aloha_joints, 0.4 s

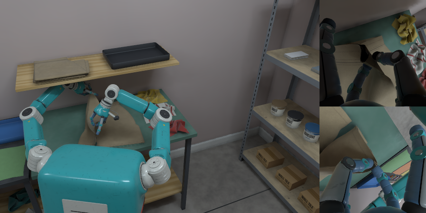R joints 105 21 -47 87 111 -88 -26, 355 107 972, -26 46 -85, -42 74 53, 0, tips 0 -8 121, 75 0 122, 0 6 120, -76 0 122. L joints 90 59 -54 61 -82 56 -15, 739 278 950, 65 -45 -61, 51 -35 79, 0, tips 0 8 121, 75 0 122, 0 -5 119, -75 0 122. Torso joints 239. Base. Camera -748 -393 1858, 83 11 -55, 14 -99 0
[1.566, 1.023, -0.950, 1.072, -1.428, 0.976, -0.256, 0.00, 0.000, 0.008, 0.121, 0.075, 0.000, 0.122, 0.000, -0.005, 0.119, -0.075, 0.000, 0.122, 1.831, 0.374, -0.822, 1.527, 1.930, -1.535, -0.450, 0.00, 0.000, -0.008, 0.121, 0.075, 0.000, 0.122, 0.000, 0.006, 0.120, -0.076, 0.000, 0.122, 0.239, 0.000, 0.000, 0.000]

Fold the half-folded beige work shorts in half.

[1.566, 1.023, -0.950, 1.073, -1.429, 0.976, -0.255, 0.00, 0.000, -0.003, 0.114, 0.076, 0.000, 0.121, 0.000, 0.009, 0.110, -0.075, 0.000, 0.122, 1.819, 0.387, -0.788, 1.545, 1.952, -1.519, -0.433, 0.00, 0.000, 0.003, 0.114, 0.075, 0.000, 0.122, 0.000, -0.008, 0.110, -0.075, 0.000, 0.122, 0.239, 0.000, 0.000, 0.000]
